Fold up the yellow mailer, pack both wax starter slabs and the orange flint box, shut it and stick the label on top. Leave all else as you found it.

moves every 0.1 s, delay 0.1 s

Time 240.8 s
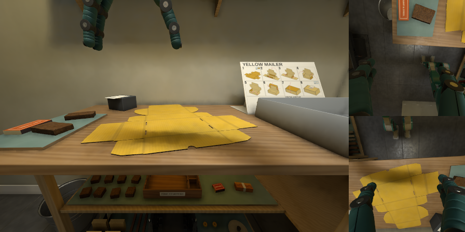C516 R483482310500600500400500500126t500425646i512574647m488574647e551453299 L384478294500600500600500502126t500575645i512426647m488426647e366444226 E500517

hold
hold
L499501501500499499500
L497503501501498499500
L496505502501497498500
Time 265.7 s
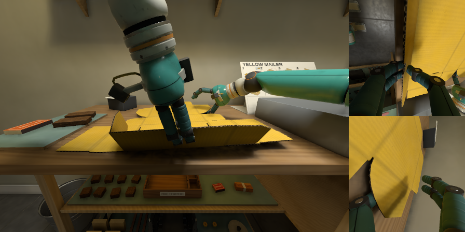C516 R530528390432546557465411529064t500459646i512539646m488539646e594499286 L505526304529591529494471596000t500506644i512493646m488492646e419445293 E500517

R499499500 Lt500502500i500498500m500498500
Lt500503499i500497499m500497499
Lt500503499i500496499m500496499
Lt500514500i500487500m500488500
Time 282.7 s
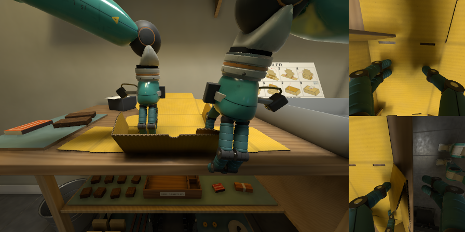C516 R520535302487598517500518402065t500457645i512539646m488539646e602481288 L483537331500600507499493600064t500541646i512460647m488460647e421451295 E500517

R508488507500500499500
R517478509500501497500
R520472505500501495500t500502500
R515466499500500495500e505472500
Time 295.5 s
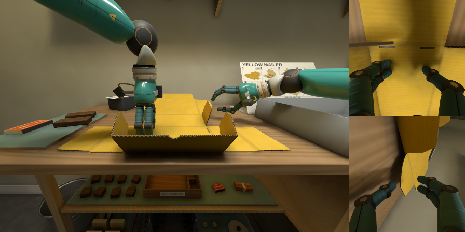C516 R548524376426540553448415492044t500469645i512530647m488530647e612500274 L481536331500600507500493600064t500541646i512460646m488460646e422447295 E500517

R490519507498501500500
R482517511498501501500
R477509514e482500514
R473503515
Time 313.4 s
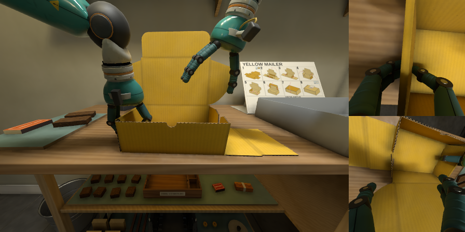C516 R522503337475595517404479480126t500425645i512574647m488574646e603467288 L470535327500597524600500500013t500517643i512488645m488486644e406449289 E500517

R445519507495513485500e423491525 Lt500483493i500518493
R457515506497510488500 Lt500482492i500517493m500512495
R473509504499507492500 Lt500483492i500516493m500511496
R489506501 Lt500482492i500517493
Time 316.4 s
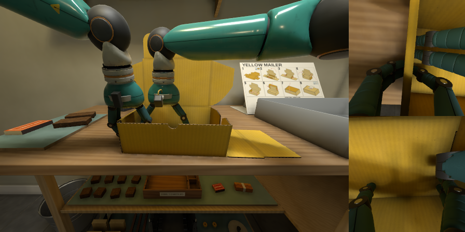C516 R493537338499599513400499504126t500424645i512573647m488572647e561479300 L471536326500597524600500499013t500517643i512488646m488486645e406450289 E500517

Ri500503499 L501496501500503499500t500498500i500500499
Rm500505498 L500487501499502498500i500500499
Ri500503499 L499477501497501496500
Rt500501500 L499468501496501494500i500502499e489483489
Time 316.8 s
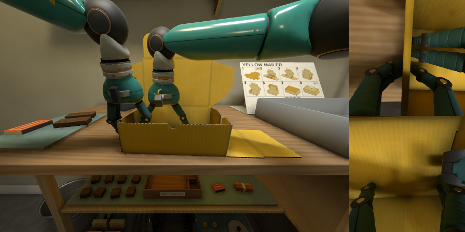C516 R493537338499599513400499504126t500425646i512573647m488572648e561479300 L471532326503597523600498496012t500515643i512486645m488486645e405449288 E500517

Ri500504499e498500500 L499463501496501493500e487484487
Rm500506497 L499466501496501493500e488490489
L499473501496501494500t500501502i500497501m500496502e490493491
L500485501496501494500t500500503e492498494
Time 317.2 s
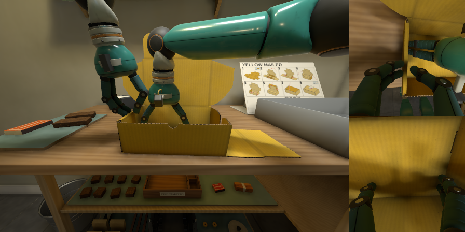C516 R493537338499599513400499504126t500425645i512573647m488573647e561478300 L471516326514598517599487495012t500515644i512487645m488485645e399442283 E500517

L501494502496501492500t500499502e492502495
L501497502495501489500t500496501e490507495
Rm500506498 L501496501494501487500t500494500
L501499500494502488500t500494500
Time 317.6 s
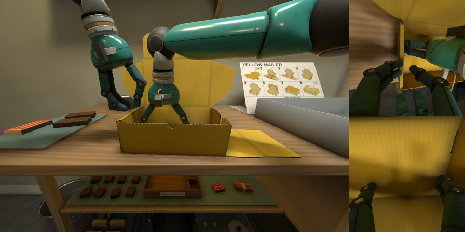C516 R493537338499599513400499504126t500425645i512574647m488573647e561478300 L472513326528595510596472495013t500512646i512483646m488482647e394444280 E500517

L501501502495502490500t500494500
Ri500504498m500506497 L501507502497501494500t500498500m500501500
L500513501t500492496i500506498m500508498
Rt500500501 L500514501t500497500i500502501m500503500
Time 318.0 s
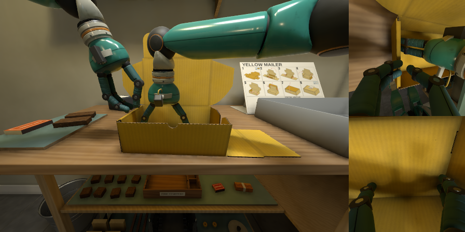C516 R493537338499599513400499504126t500425645i512574647m488573647e561478300 L473515326538593505593463495007t500508646i512483646m488482647e392447279 E500517

L500515500i500503501m500503501
Rm500507497 L500516500i500502501m500500502
L500520500i500501502m500499503
Rt500499499 L502523500i500500502m500498504
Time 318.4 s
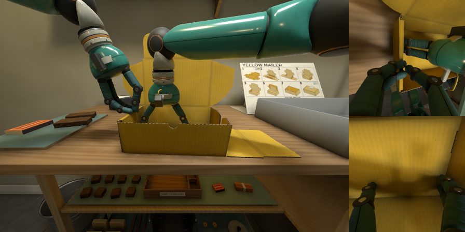C516 R493537338500599513400499504126t500425646i512574647m488573647e561478300 L472517327538592506593463494000t500505646i512493644m488494642e392449280 E500517

L503524500i500498504
L504524499i500497504m500495505
Rm500508497 L505523499498500500500i500496504
Li500496505m500493506
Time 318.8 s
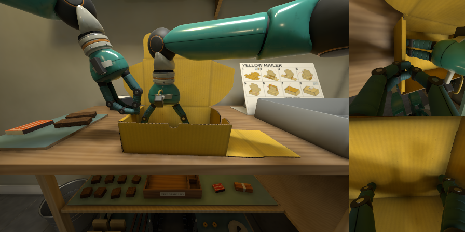C516 R493537338500599513400499504126t500425646i512574647m488573647e562478300 L472519327538592507592462494000t500508647i512501642m488502640e391450280 E500517

Lm500493507
R499508500i500504499m500508496 L502518499m500492507
R502502500 L501509498t500493497i500493504m500489506
R506494500t500504500i500497500m500500498 L501499498i500494503m500489505
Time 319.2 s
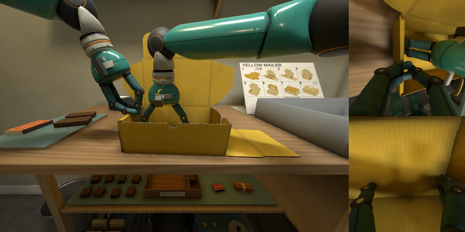C516 R493537338500599513400499504126t500425646i512575646m488574647e561478300 L473519327538592506592462495000t500510648i512503643m488504641e392450280 E500517

R509484499t500512500i500487501m500488501 L500489499500500502500t500497497i500491503m500487505
R512474499i500486501m500485502 L499481499502500503500t500507499i500485503m500483505
R516465498t500510500i500489500m500486501 L499483501505499509500t500514500i500483502m500483503e509480501
R520459499t500507500i500490500m500488500 L499494503507498515500t500513500i500486501m500488501
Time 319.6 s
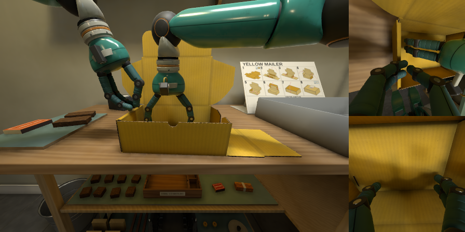C516 R499527337501599513400500504108t500437646i512562647m488562647e567473300 L472513327532594509595469494009t500514646i512488647m488487647e394445280 E500517

R521454500t500505500i500489500m500489500 L500499505509497518500
R520455500t500505500i500489500m500489500e516474497 L499500505510497519500
R516465499t500505500i500489500m500488500e512478497 L499500504508498516500
R513475499499501500500t500507500i500491500m500495500 L499500503506498511500
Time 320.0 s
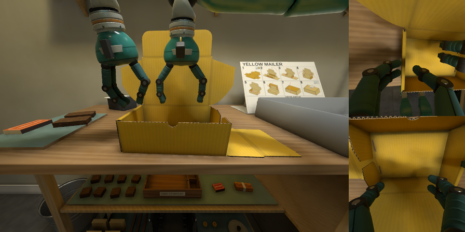C516 R506509337500599513400500504090t500444646i512551647m488550647e573465300 L471512329509598520600492495023t500521645i512480647m488480647e400440283 E500517

R516486497498504503500t500508500i500496500m500495500 L499502502503499506500
R524490495496509506500t500509500i500497500m500497500 L500503501t500499500i500502500m500501500
R539490493494516509500t500502500i500496500m500495500 L500512500497500501500i500501500
R551487490492520512500t500516498i500484498m500484498 L500521500494500500500
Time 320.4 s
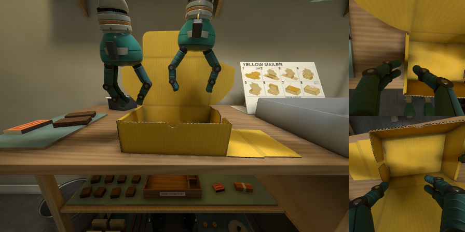C516 R518502335494599508402492518074t500453646i512543647m488544647e586462296 L471514329501597523600500496022t500520645i512481647m488481647e405438285 E500517

R560485487490524515500t500502500i500499500m500499500 L501524501493500500500
R562485486489528516500i500502500m500501500e562501464 L501522501493500500500t500496500i500505500m500504500
R557489484487533515500t500496500i500507501m500507501e556499460 L500514501t500495500i500506500m500505500
R549494482485538514500i500504500m500504500e548499459 L500506500t500495500i500506500m500505500
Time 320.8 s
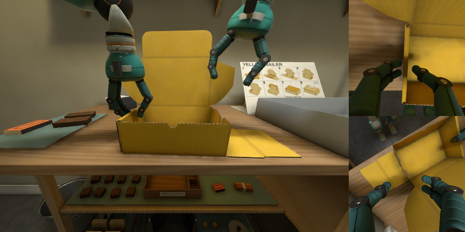C516 R540496330475597501417478552067t500456646i512540647m488540646e606463286 L471522329501599514600500496018t500518645i512483647m488483647e407443287 E500517

R540500481482542512500e541499459 Lt500495500i500506500m500505500
R534503481481543511500 Lt500495500i500501499m500505500
R531504481481544511500 Lt500495500m500505500
R528504481481544510500 Lt500501500m500506500
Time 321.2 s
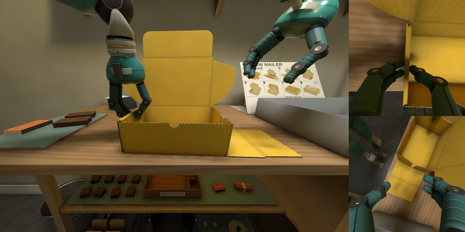C516 R557496321458591498469487594070t500456646i512543647m488543647e625462268 L471523329501599514600500496008t500513646i512487647m488488647e407444288 E500517

R518507482479544507500 Lt500489495i500510497m500509496
R506510484477543504500 Lt500478488i500519493m500518491
R498513486475543503500 Lt500469480i500525488m500524486
R495513487475542502500 Lt500470481m500523487
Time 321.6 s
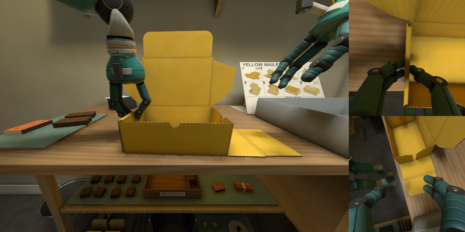C516 R563499314450586502533517593070t500456646i512543647m488543647e634458253 L471523329501599514600500496004t500511645i512490646m488490646e407444288 E500517

R495512487477539502500
R496511488479534502500
R497513491483528501500
R498517494487522501500 L500500501
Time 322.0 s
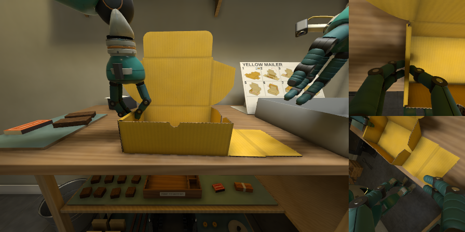C516 R560504308449586502576545547070t500456646i512543647m488543647e635455248 L471523329501599514600500496003t500511645i512490646m488491646e407444288 E500517

R501528497492513501500e501501497 L500500507499500500500
R503538500497505500500 L501500514
R504538502 L501501517
R504531502500500500500 L501500517
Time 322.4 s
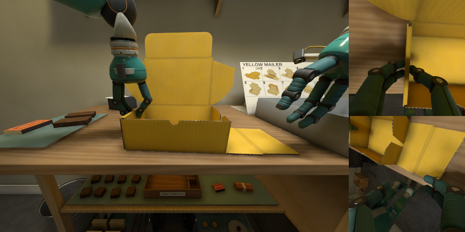C516 R561518308448586501581548534070t500456646i512543647m488543647e636458247 L471523334500599514600500496003t500511645i512490646m488490646e409445289 E500517

R502518501 L501500516
L501501515
L500505510
L500507504
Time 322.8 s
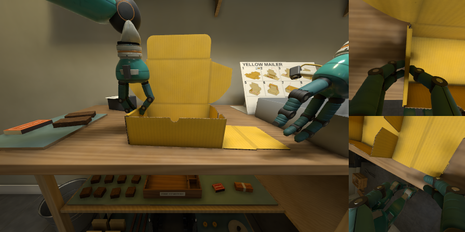C516 R562523308448586501581548534070t500456646i512543647m488543647e636459248 L471523340500599514600500496003t500511644i512490646m488490646e412446291 E500517

L498505500500500497500
L495502500500500493500
L492501500500500489500
L491501500499500488500
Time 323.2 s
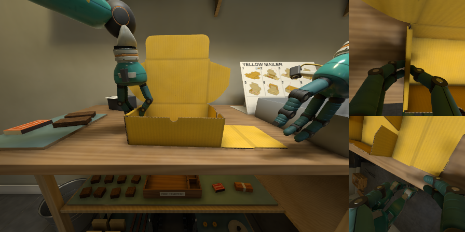C516 R562523308448586502581548534070t500456646i512543647m488543647e636459248 L470525340509599514600491496003t500511644i512490646m488490646e407449289 E500517

L492501500499500489500
L495501500499500491500
hold
L499501500500500498500
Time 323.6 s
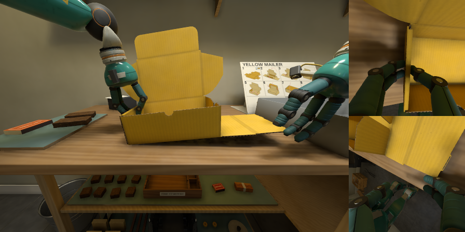C516 R562523308448586502581548534070t500456646i512543647m488543647e636459248 L468525340521597513598479496003t500511644i512490646m488490646e400451286 E500517

hold
hold
R499507500
R498514500
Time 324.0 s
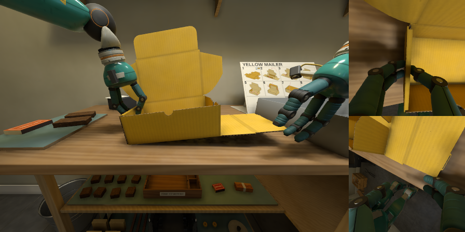C516 R562524308448586502581548534070t500456646i512543647m488543647e636460248 L468525340521597513598479496003t500511644i512490646m488490646e400451286 E500517

R498517499
R498515501
R498509508
R500503516
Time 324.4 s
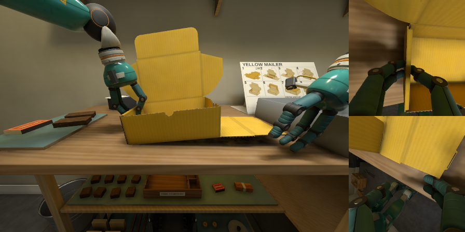C516 R561530309448586501581548534070t500456646i512543647m488543647e635463250 L468525340521597513598479496003t500511644i512490646m488491646e400451286 E500517

R501500520
R501500522
R501500521
R500499518t500499500i500501500m500501500 L501501500500501500500
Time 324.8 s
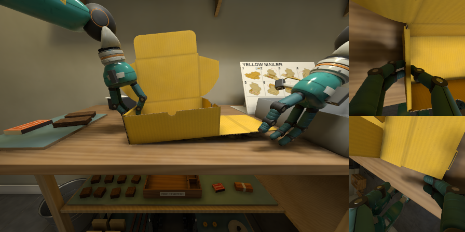C516 R561530317448586501581548534070t500456646i512543647m488543647e634466255 L468525341521597513598479497003t500511645i512490646m488491646e400451286 E500517

R499495511501499500500 L501502500500501503500t500471482i500525487m500521489
R497490503501498499500 L502503500500501506500
R497488500502497499500t500499500 L503504499500501508500e515493507
R497488500502497499500 L504505499500501510500
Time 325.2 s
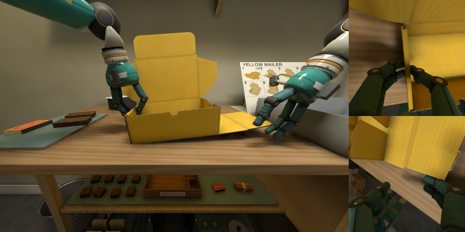C516 R561527320449586501580547536071t500456646i512544647m488543647e632468258 L468525341516598514599485497003t500511645i512489646m488492645e402450287 E500517

R497488500502497499500 L505505499500501511500
R496488500502497500500 L506506499500501510500
R496488500502497500500 L505506499500501509500
R496488499502496499500t500498500i500502500m500502500 L504505499500501508500
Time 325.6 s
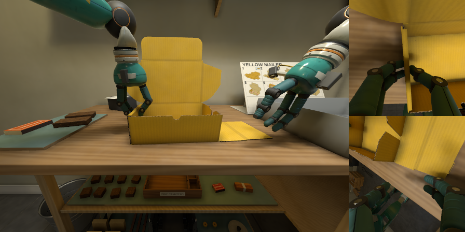C516 R559522320449586502579546541072t500455646i512544647m488544647e632466258 L470525341501599514600499497003t500510644i512489646m488491645e410447290 E500517

R494487499503494498500
R491485499505491498500m500502500
R487483498506488498500 Lt500473484i500527486
R484481498507486497500t500496500i500504500m500504500
